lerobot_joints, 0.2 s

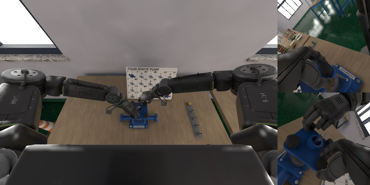R joints 83 38 -118 110 85 -27 -20, 399 -44 1023, 1 -2 -100, 3 100 -2, 31, tips 8 18 104, 21 61 105, 5 62 105, -8 35 48, -19 34 44. L joints 79 40 -117 119 89 -34 -40, 316 44 1023, 1 1 -100, 35 94 2, 32, tips 10 -17 104, 20 -62 106, 6 -61 106, -8 -35 49, -19 -34 45. Torso joints 933. Base. Head 0 57. Camera 124 1 1589, 54 0 -84, 0 -100 0
{"right_j1.pos": 82.6, "right_j2.pos": 38.3, "right_j3.pos": -117.8, "right_j4.pos": 109.9, "right_j5.pos": 84.7, "right_j6.pos": -27.1, "right_j7.pos": -20.4, "right_grip.pos": 38, "right_thumb_x.pos": 8.3, "right_thumb_y.pos": 18.4, "right_thumb_z.pos": 104.1, "right_index_x.pos": 20.6, "right_index_y.pos": 61.3, "right_index_z.pos": 105.2, "right_middle_x.pos": 5.1, "right_middle_y.pos": 61.9, "right_middle_z.pos": 105.1, "right_ring_x.pos": -8.1, "right_ring_y.pos": 34.5, "right_ring_z.pos": 48.3, "right_little_x.pos": -18.6, "right_little_y.pos": 34.1, "right_little_z.pos": 43.6, "left_j1.pos": 79.5, "left_j2.pos": 39.6, "left_j3.pos": -116.8, "left_j4.pos": 118.9, "left_j5.pos": 89.0, "left_j6.pos": -34.4, "left_j7.pos": -39.8, "left_grip.pos": 39, "left_thumb_x.pos": 10.4, "left_thumb_y.pos": -17.5, "left_thumb_z.pos": 104.1, "left_index_x.pos": 20.4, "left_index_y.pos": -62.0, "left_index_z.pos": 105.5, "left_middle_x.pos": 5.7, "left_middle_y.pos": -61.5, "left_middle_z.pos": 105.9, "left_ring_x.pos": -8.2, "left_ring_y.pos": -34.6, "left_ring_z.pos": 49.3, "left_little_x.pos": -18.6, "left_little_y.pos": -33.5, "left_little_z.pos": 45.1, "t1.pos": 932.5, "forward.pos": 0.0, "left.pos": 0.0, "turn_left.pos": 0.0, "pan.pos": 0.0, "tilt.pos": 57.2}

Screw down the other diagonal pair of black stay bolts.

{"right_j1.pos": 77.3, "right_j2.pos": 34.2, "right_j3.pos": -108.4, "right_j4.pos": 98.4, "right_j5.pos": 111.9, "right_j6.pos": -46.6, "right_j7.pos": -68.8, "right_grip.pos": 30, "right_thumb_x.pos": 13.1, "right_thumb_y.pos": 19.9, "right_thumb_z.pos": 104.1, "right_index_x.pos": 19.6, "right_index_y.pos": 56.3, "right_index_z.pos": 105.2, "right_middle_x.pos": 5.1, "right_middle_y.pos": 56.3, "right_middle_z.pos": 105.0, "right_ring_x.pos": -8.1, "right_ring_y.pos": 33.5, "right_ring_z.pos": 56.0, "right_little_x.pos": -17.6, "right_little_y.pos": 33.1, "right_little_z.pos": 50.3, "left_j1.pos": 67.8, "left_j2.pos": 46.7, "left_j3.pos": -108.0, "left_j4.pos": 127.8, "left_j5.pos": 50.3, "left_j6.pos": -37.8, "left_j7.pos": 8.5, "left_grip.pos": 25, "left_thumb_x.pos": 12.4, "left_thumb_y.pos": -22.5, "left_thumb_z.pos": 105.1, "left_index_x.pos": 20.4, "left_index_y.pos": -56.0, "left_index_z.pos": 105.5, "left_middle_x.pos": 5.7, "left_middle_y.pos": -55.5, "left_middle_z.pos": 105.9, "left_ring_x.pos": -8.2, "left_ring_y.pos": -33.6, "left_ring_z.pos": 56.0, "left_little_x.pos": -17.7, "left_little_y.pos": -32.6, "left_little_z.pos": 50.0, "t1.pos": 932.9, "forward.pos": 0.0, "left.pos": 0.0, "turn_left.pos": 0.0, "pan.pos": -0.1, "tilt.pos": 57.2}
